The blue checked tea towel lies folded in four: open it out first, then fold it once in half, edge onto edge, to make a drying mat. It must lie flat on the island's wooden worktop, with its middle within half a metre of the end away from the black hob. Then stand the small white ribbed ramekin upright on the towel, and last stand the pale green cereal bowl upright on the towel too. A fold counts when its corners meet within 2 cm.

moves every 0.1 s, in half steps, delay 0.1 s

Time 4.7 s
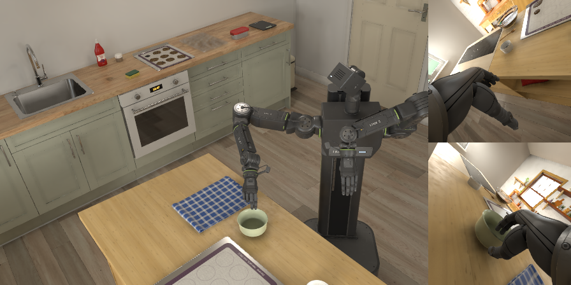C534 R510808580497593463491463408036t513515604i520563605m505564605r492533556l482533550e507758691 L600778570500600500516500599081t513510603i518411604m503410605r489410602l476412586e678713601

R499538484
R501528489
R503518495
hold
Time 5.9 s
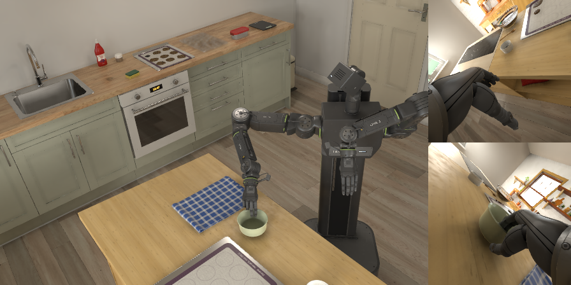C534 R509815577496593462490462408022t513523605i520556605m505557605r492534556l482533550e505763686 L601778570500600500516500599081t513510603i518411604m503410605r489410602l476412586e677713600

Rt500504500i500495500m500496500
Rt500504500i500495500m500496500
Rt500504500i500499500m500496500
Rt500504500i500501500m500496500
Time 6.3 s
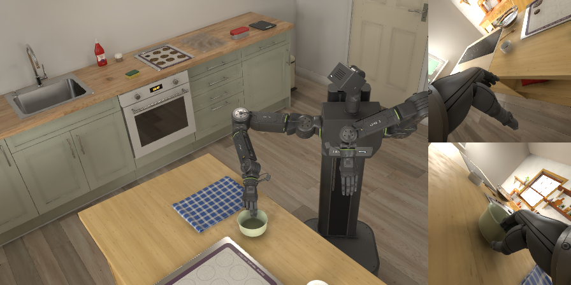C534 R509815577496593462490462408012t513527605i520552606m505552605r492533555l482533550e505763686 L601778570500600500516500599081t513510603i518411604m503410605r489410602l476412586e677713600

Rt499505500m500495500
Rt499505500m500501500
Rt500505500m500501500
Rt500505500
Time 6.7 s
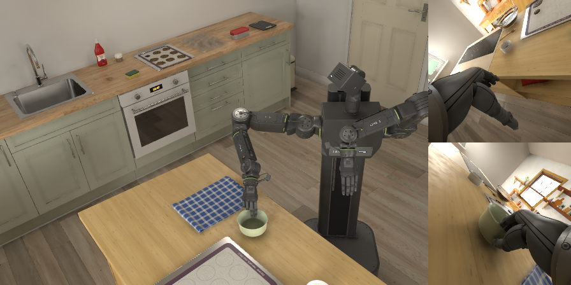C534 R509815576496593462490462408007t512533605i520553606m505551606r492533555l482533550e505763686 L601778570500600500516500599081t513510603i518411604m503410605r489410602l476412586e677713600

R502502501t501509496i499494498m500493497r500500499l500500499
Rt503520490i498488496m499487495r500500498l500500498
Rt505530481i497483493m499482491
Rt505530481r500500498l501500498
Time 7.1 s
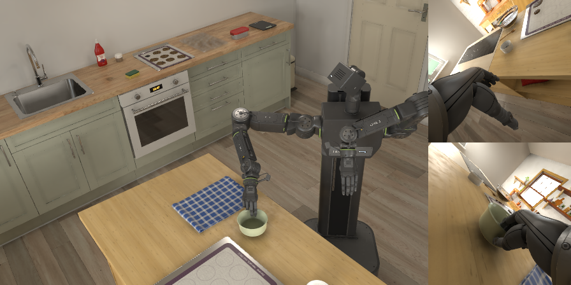C534 R509815576496593463490462408002t513536604i519551605m505549605r492534554l482533549e505763686 L601778570500600500516500599081t513510603i518411604m503410605r489410602l476412586e677713600

Ri498485494r500500498l501500498
Rt503529482r500500498
Ri499484493r500500498l500500498 L502498501
Rr500500498l500500498
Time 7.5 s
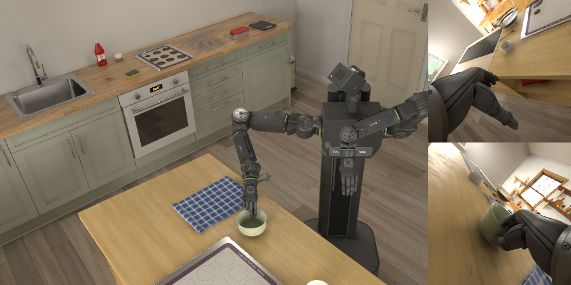C534 R509815576496593463491462408001t513536603i518550605m503549605r492534552l483533547e505763686 L601778570500600500516500599081t513510603i518411604m503410605r489410602l476412586e677713601

hold
Rr500500498l500500498
R502496501
R499484502
R495468502t502529483m501484491r500501498l500501499
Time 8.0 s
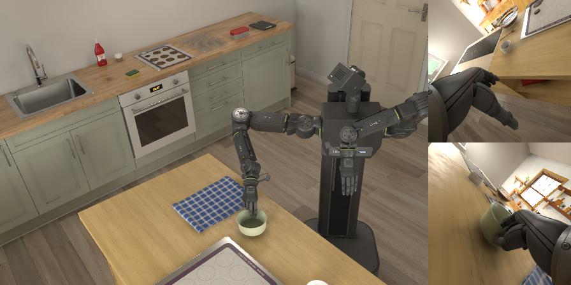C534 R509815576496593463491463408001t513536603i519550605m503549605r492534550l482533544e505763686 L601778570500600500516500599081t513510603i518411604m503410605r489410602l476412586e677713600

R480448504t502526485i498486494m502485492
R463432506t500520490i499489496m500488494l500501499
R436428508498504499500r500501499l500501499
R409434508497508501500t503523488i499488495m502484491
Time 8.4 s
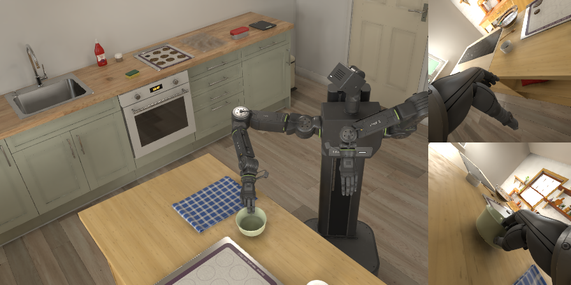C534 R506809577496593463490463408001t511536603i519550605m502550606r492535548l482534543e506760687 L600778569500600500516500599081t513510603i518411604m503410605r489410602l476412586e678713601

R384448504497516501500t502521490i498489496m500485492
R367464502497522501500t504524487i498489495m499482489
R357480500500530500500t505527485i498487495m498480489
R352490500500534500500t506528483i498486494m499479487
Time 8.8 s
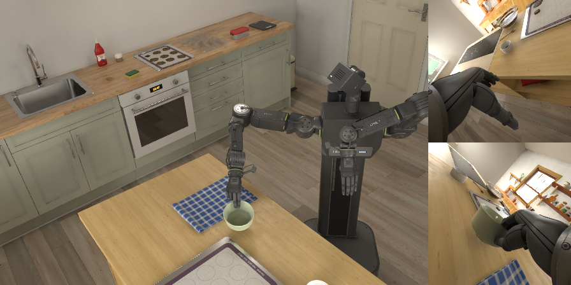C534 R490801577494593463484463409001t510537603i520549605m505551606r492536547l482535543e506758688 L600778570500600500516500599081t513510603i518411604m503410605r489410602l476412586e678713601

R352494500499536502500t506528484
R352498500499538502500
R351500499499538502500
R353506498499536502500
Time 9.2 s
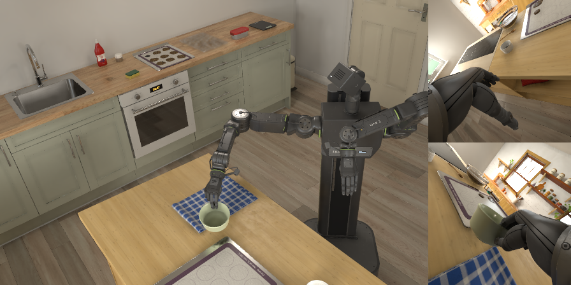C534 R466800577488593465468463413000t510537603i521548604m507551606r492536547l482535543e504762682 L600778569500600500516500599081t513510603i518411604m503410605r489410602l476412586e678713601

R361520500499530502500t507528484i497488495
R371536502499524502500
R394550505499518502500
R421558505
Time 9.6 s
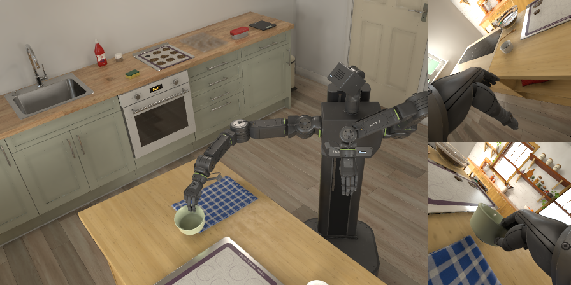C534 R443802576483593468454464419000t510537603i521548605m507551606r492536547l482535543e503771671 L600778569500600500516500599081t513510603i518411604m503410605r489410602l476412586e678713601

R451554504t508528484
R473546504
R489534504
R498522504
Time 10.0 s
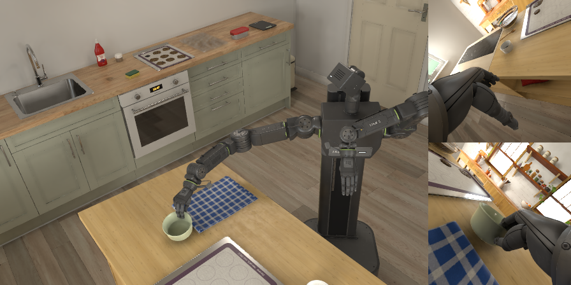C534 R432811577481593469451463421000t511537603i521548605m507551606r492536547l482535543e503778663 L600778569500600500516500599081t513510603i518411604m503410605r489410602l476412586e678712601

R502512501
hold
hold
R504498502
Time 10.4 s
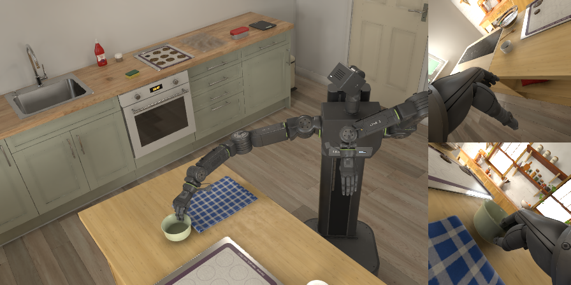C534 R432814577480593468450463421000t512536603i521548604m507550606r492536547l482535543e504779662 L600778570500600500516500599081t513510603i518411604m503410605r489410602l476412586e678713601

R504498502t508529483m497479487
hold
hold
R504498502
